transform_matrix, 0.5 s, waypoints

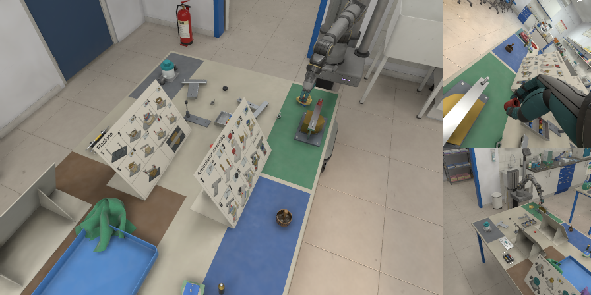R 641 -52 192, 0 -1 -100, 98 -19 0, 12, tips 12 26 104, 18 52 105, 3 50 106. Base. Camera 1677 -1 1032, -58 -26 -77, -39 92 -1
matrix: 0.191 0.982 -0.002 0.641 0.981 -0.191 -0.006 -0.052 -0.006 -0.001 -1.000 0.192; gripper: 0.012; thumb: 0.012 0.026 0.104; index: 0.018 0.052 0.105; middle: 0.003 0.050 0.106
base: 0.000 0.000 0.000

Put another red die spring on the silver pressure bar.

matrix: 0.179 0.984 0.006 0.698 0.984 -0.179 -0.002 0.013 -0.001 0.006 -1.000 0.172; gripper: 0.000; thumb: 0.013 0.037 0.101; index: 0.017 0.044 0.103; middle: 0.004 0.047 0.104
